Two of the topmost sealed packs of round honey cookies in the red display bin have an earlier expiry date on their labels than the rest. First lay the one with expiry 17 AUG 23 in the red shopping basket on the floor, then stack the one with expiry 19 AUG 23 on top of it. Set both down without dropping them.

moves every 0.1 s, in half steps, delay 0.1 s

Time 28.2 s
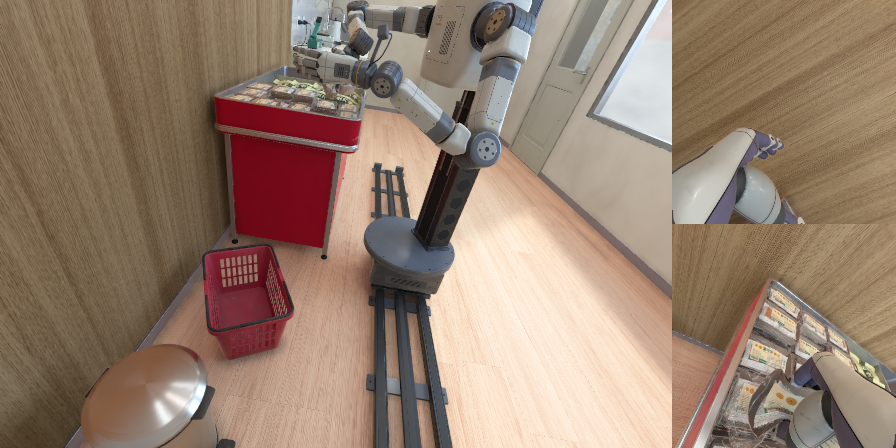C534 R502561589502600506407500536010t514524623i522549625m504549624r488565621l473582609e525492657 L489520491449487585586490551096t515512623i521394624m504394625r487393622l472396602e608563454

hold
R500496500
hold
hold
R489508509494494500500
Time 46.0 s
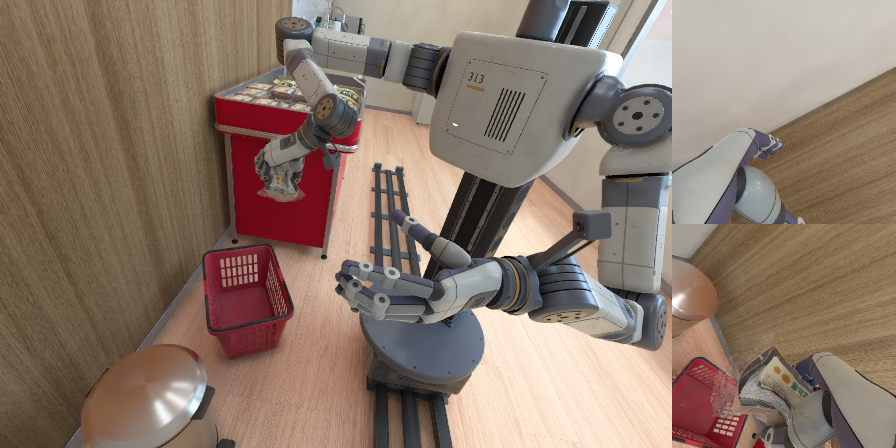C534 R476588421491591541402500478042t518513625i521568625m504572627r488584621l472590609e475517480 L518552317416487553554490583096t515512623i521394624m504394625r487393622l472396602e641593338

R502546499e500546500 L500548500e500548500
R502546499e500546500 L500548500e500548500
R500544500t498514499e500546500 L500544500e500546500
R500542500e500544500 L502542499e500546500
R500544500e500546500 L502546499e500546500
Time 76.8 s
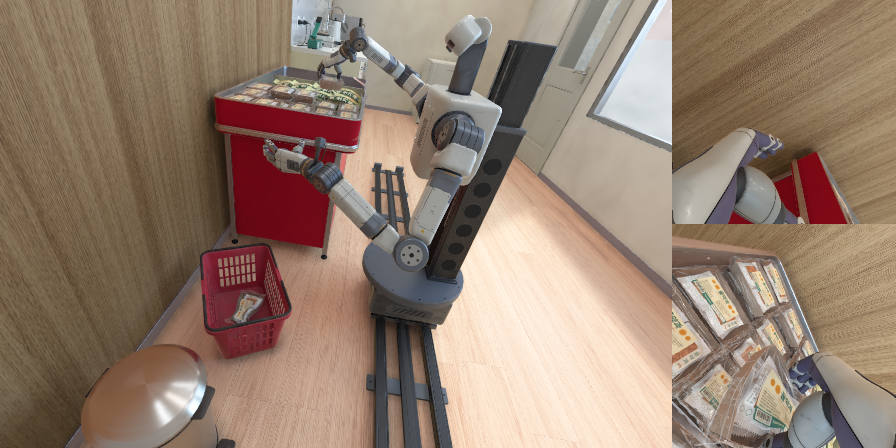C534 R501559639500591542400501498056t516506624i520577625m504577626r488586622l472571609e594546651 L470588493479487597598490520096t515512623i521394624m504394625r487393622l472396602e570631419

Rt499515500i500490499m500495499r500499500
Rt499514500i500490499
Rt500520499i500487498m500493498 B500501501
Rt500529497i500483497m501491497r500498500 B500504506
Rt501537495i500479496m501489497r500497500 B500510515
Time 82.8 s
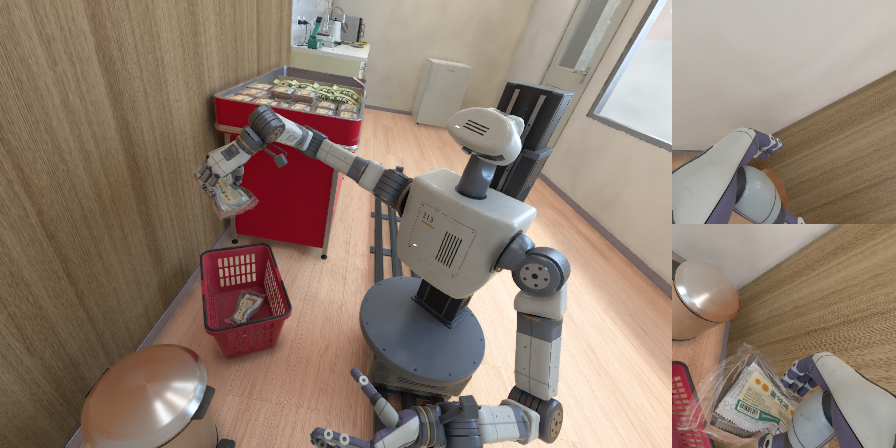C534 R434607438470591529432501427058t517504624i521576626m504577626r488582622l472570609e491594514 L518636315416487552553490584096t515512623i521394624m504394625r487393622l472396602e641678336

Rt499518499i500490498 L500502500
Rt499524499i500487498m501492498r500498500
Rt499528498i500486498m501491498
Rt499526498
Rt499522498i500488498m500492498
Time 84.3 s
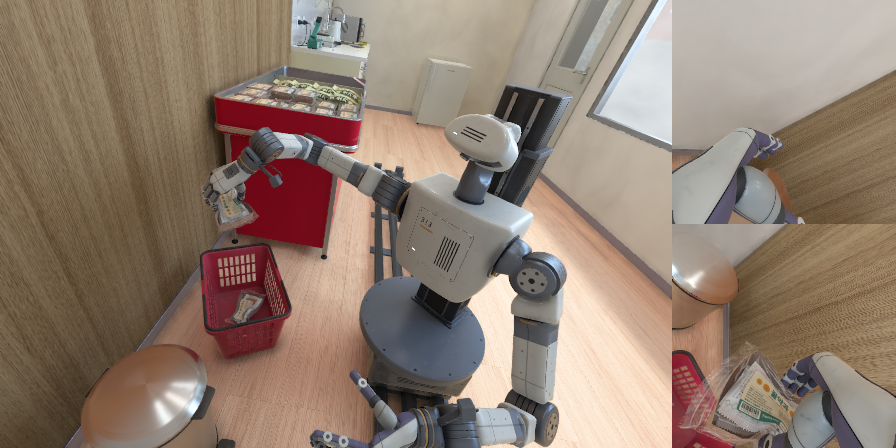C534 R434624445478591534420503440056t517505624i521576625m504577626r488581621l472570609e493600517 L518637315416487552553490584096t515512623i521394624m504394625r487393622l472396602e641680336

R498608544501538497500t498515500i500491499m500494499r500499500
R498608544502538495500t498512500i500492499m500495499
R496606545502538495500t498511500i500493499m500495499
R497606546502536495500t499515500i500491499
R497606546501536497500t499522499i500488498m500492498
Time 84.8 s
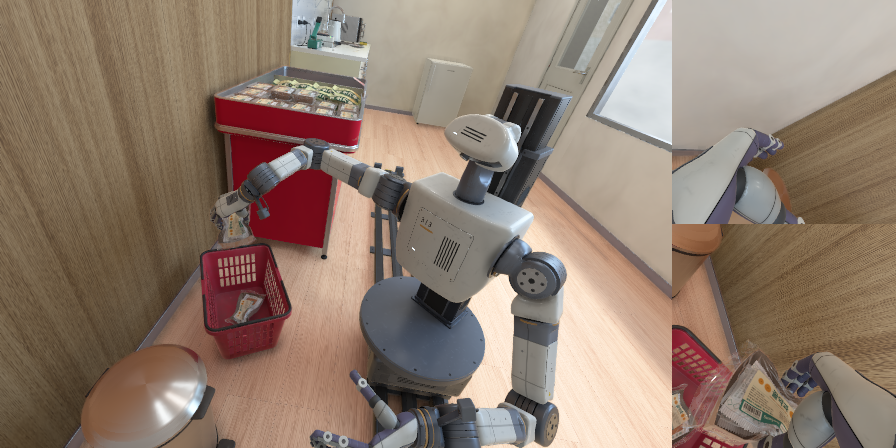C534 R434650456493591540405507468061t517502624i521577626m504578626r488581621l472570609e495605520 L518637315416487552553490584096t515512623i521394624m504394625r487393622l472396602e641680336

R497610546503538497500t500529498i499484497m500490497r500497500
R496610545503538497500t500530497
R497610540502538495500t499525498i500486498m500491498e480504478
R497612536500538496500t499518499i500489498m500493498e473504470
R499612529501534497500t498513500i500491499m500494499r500499500e470508463
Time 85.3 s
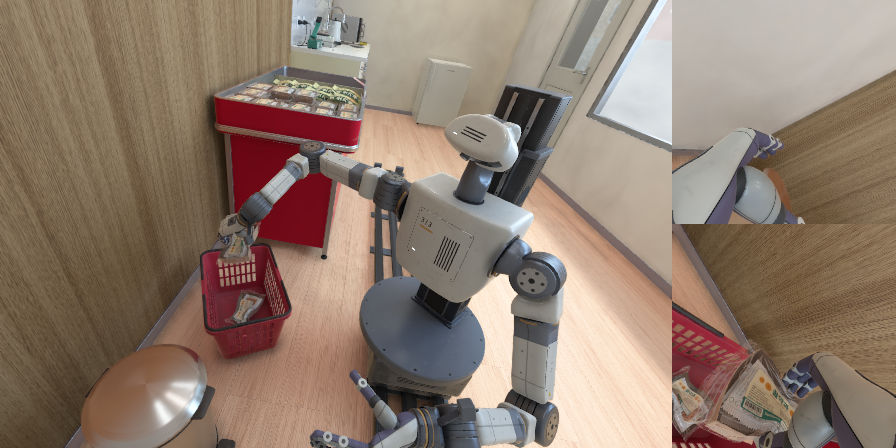C534 R434677467509591541401510499054t517507624i521576626m504577626r488580622l472570609e493608518 L518637315416487552553490584096t515512623i521394624m504394625r487393622l472396602e641680336

R498614522501524497500t498511500i500492499m500495499e471516460
R500614515502514499500t498511500i500493499e472522457
R500616511t499515500i500491499e470522452
R500616504500502500500t499521499i500488498m500492498r500498500
R499616503t500528498i500485497m500490497
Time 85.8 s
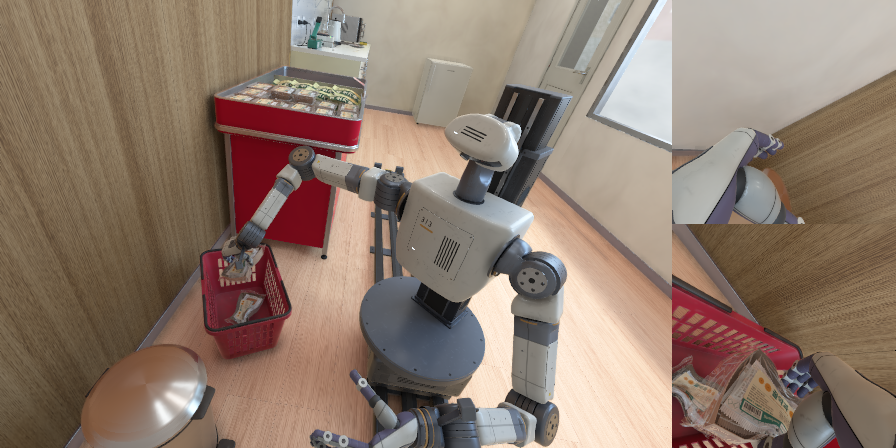C534 R434705472518590540402512518062t517501624i521578626m504578627r488581622l472570609e486611508 L518637315416487552553490584096t515512623i521394624m504394625r487393622l472396602e641680336

R500616500t500529498i500485497r500497500
R502616499t499524499i500487498m500492498
R501614497t499517499i500490498m500493498r500498500
R500612500t498513499i500491499m500494498
R500602500t498511500i500492499m500495499r500499500
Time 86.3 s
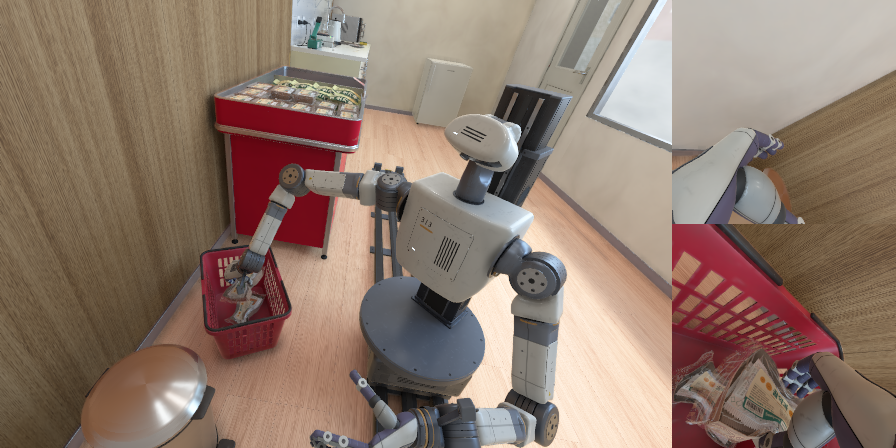C534 R434734473519590540402513518056t517506624i521576626m504577626r488580622l472570609e480624494 L518637315416487552553490584096t515512623i521394624m504394625r487393622l472396602e641680336

R500580500t498512500i500492499
R499558498t499515500i500491499
R500544500t499520500i500489499m500493498
R500538500t500527498i500485497m500490497r500497499
R500538500t500529498
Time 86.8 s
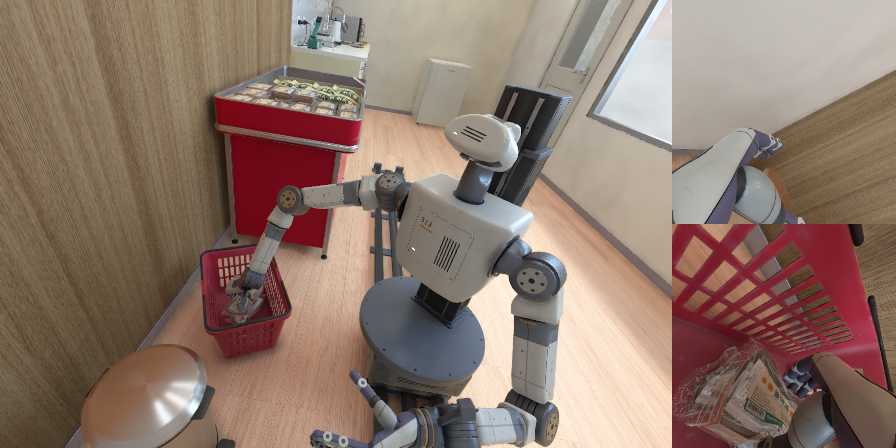C534 R434753473519590540402512518061t517502624i521577626m504578627r488580622l472570609e481637483 L518637315416487552553490584096t515512623i521394624m504394625r487393622l472396602e641680336

R499530498t499526498
R500516500t499519499i500490499m500493498
Rt499515499i500492499m500494498
Rt499512500i500493500m500495499
Rt499510500i500492499
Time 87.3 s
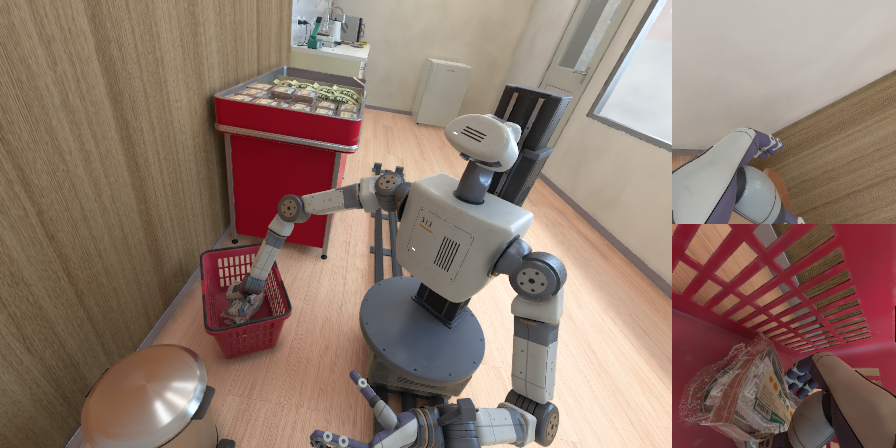C534 R434759473518590539402512518057t517505624i521577626m504578626r488578621l472570609e483642480 L518637315416487552553490584096t515512623i521394624m504394625r487393622l472396602e641680336

R500500500t499513500
R500504500t499518499i500488498m500492498
R500508500t499525499i500485498m501490498r500499500
R502512499t499528498i500484497m501490497r500498500
R501514497t499525499i500485498
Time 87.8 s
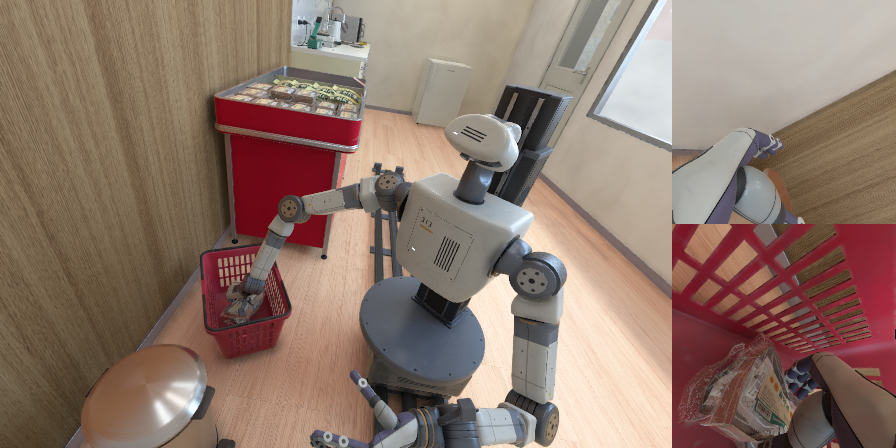C534 R433759473518590539402512518059t517503624i521578626m504578626r488577621l472570609e483643480 L518637315416487552553490584096t515512623i521394624m504394625r487393622l472396602e641680336

R501516497t499520499i500488498m500492498
R500496500t499514500i500491499m500494499
Rt499513500
hold
Rm500493498
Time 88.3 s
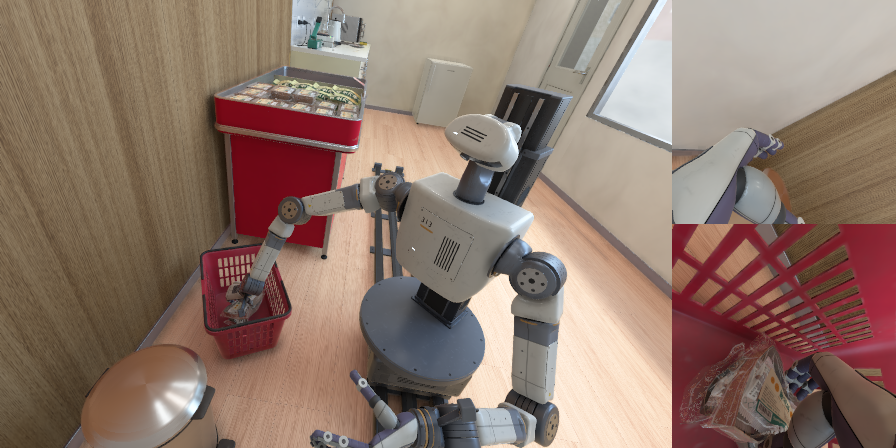C534 R433760473518590539402512518059t517504625i521577626m504578627r488576621l472570609e483643479 L518637315416487552553490584096t515512623i521394624m504394625r487393622l472396602e641680336

R502502499
hold
Rt498515499i500491499m500494498r500501501l500501500
R502502499t498505500i500503500m500505499r500511501l499512500
Rt498489498i500522498m500520498r500526500l499526496
Rt498480495i500531495m500526497r500528497l499531492
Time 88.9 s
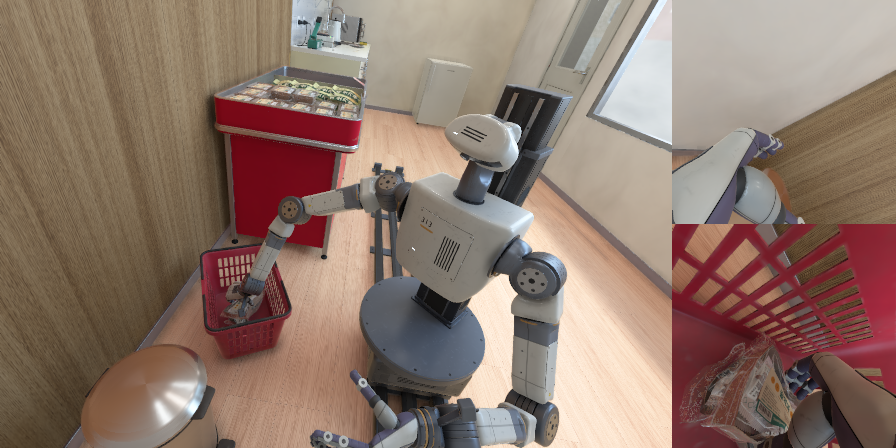C534 R433760473518590539402512518065t517501624i521581626m504582627r488579622l472574610e483644479 L518637315416487552553490584096t515512623i521394624m504394625r487393622l472396602e641680336

Rt498482494i501527493m500527494r500519497l500521492
Rt500487495i500515495m500517496r500514496l502512494
Rt500496499i500504499m500507498r500509498l501508495
Rt500500501
Rm500499500l500504498
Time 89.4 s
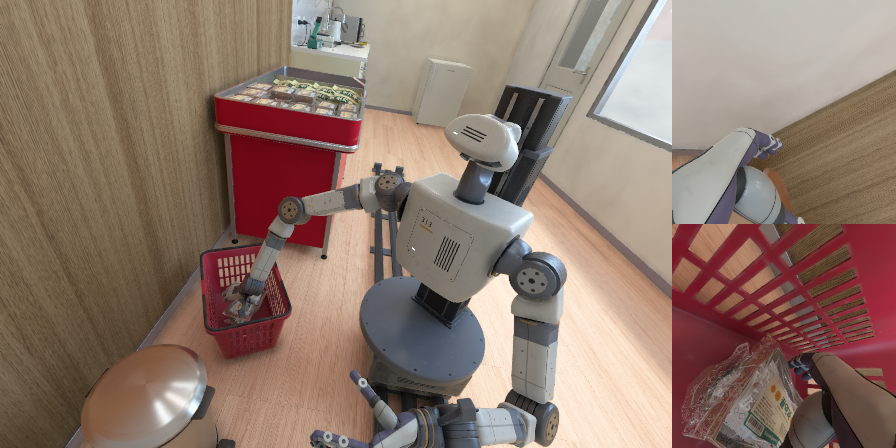C534 R434760472518590539402512518096t515479618i521614619m504614621r487612618l472607600e483644479 L518637315416487552553490584096t515512623i521394624m504394625r487393622l472396602e641680336

Rt500501500i500499500
hold
hold
hold
hold
hold
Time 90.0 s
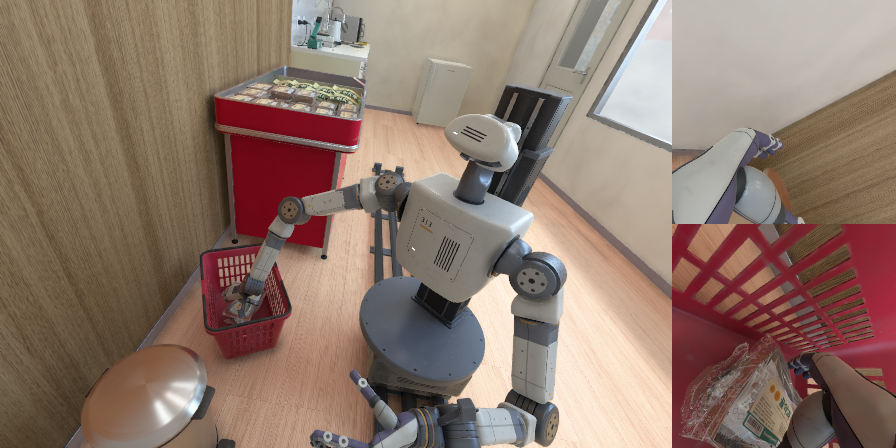C534 R434760473518590539402512518096t515481619i521613620m504613621r487614618l472610599e483644479 L518637315416487552553490584096t515512623i521394624m504394625r487393622l472396602e641680336

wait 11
R500496500
R500482500
R500464500
R500450500
R500438500
R498418501
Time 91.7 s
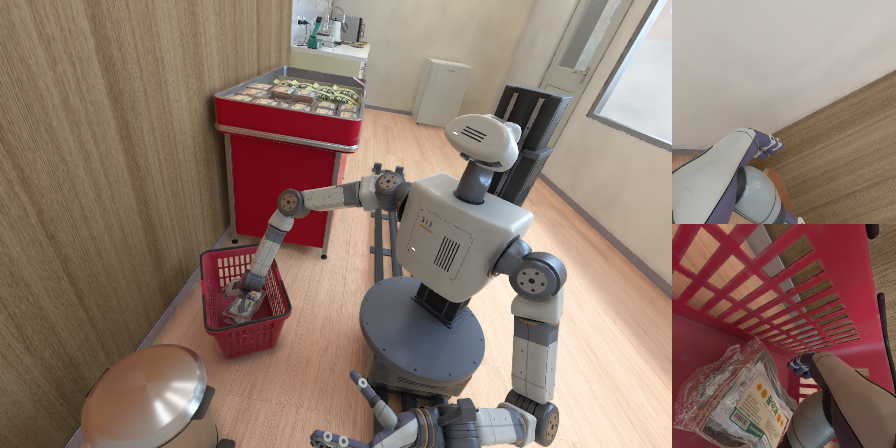C534 R434753473518590540402512518096t515481619i521613620m504613621r487614618l472610599e482639483 L518637315416487552553490584096t515512623i521394624m504394625r487393622l472396602e641680336

R498396501e495426556
R500382500e502422564
R500378500e508426563
R500378500e515436563
R500378500e519442559
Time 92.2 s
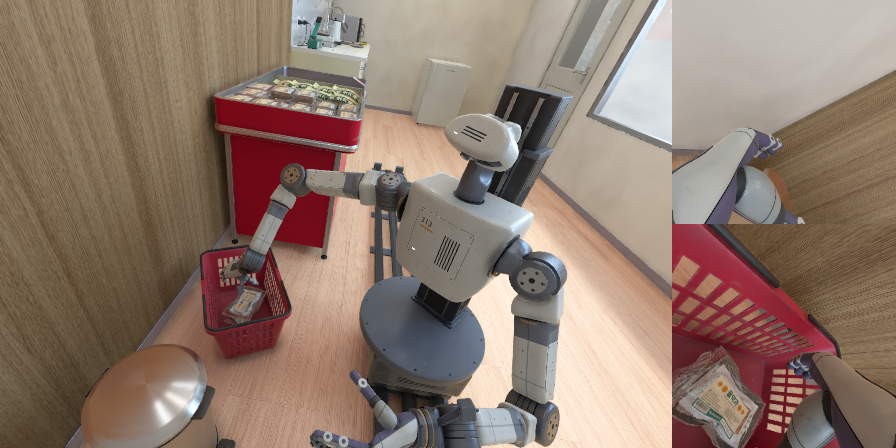C534 R433727472518590539402512518096t515481619i521613620m504613621r487614618l472610599e482623497 L518637315416487552553490584096t515512623i521394624m504394625r487393622l472396602e641680336

R501378502
R501382502
R500400500
R500424500
R500458500
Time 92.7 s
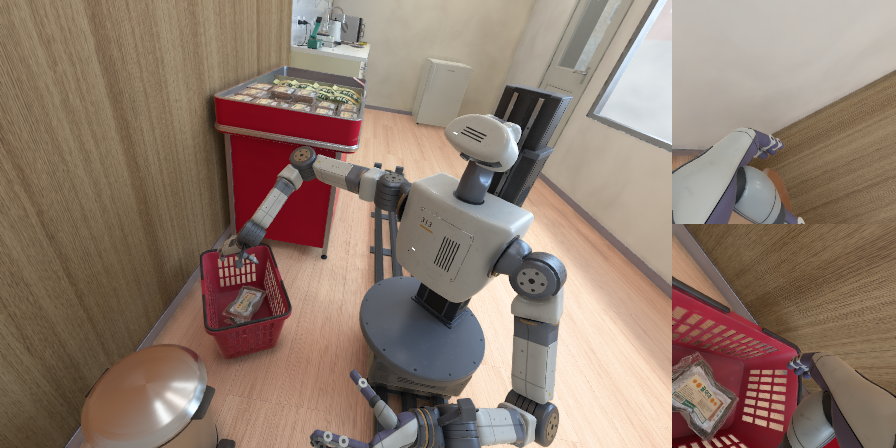C534 R434700472518590539402512518096t515481619i521613620m504613621r487614618l472610599e487612510 L518637315416487552553490584096t515512623i521394624m504394625r487393622l472396602e641680336

hold
hold
hold
R500500500
hold
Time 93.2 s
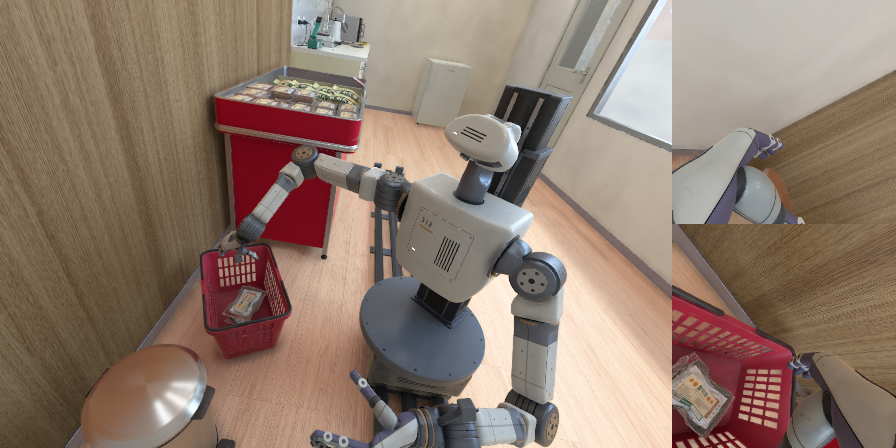C534 R434696473518590539402512518096t515481619i521613620m504613621r487614618l472610599e488611512 L518637315416487552553490584096t515512623i521394624m504394625r487393622l472396602e641680336

hold
hold
hold
hold
hold
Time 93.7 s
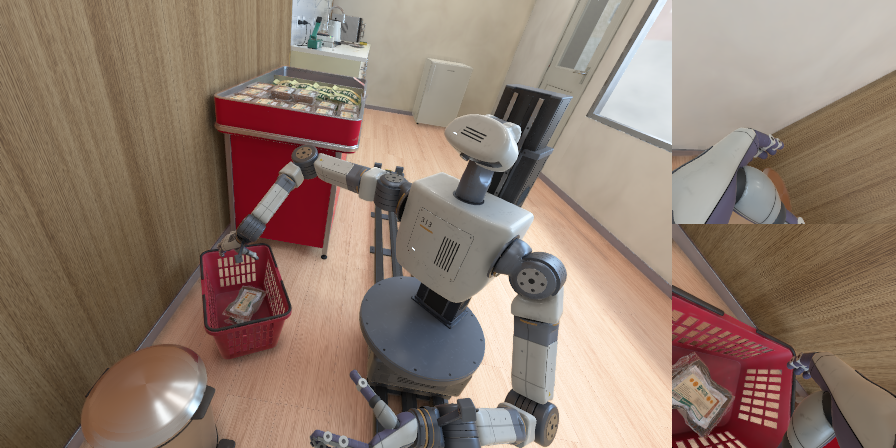C534 R434696473519590539402512518096t515481619i521613620m504613621r487614618l472610599e488611512 L518637315416487552553490584096t515512623i521394624m504394625r487393622l472396602e641680336

done
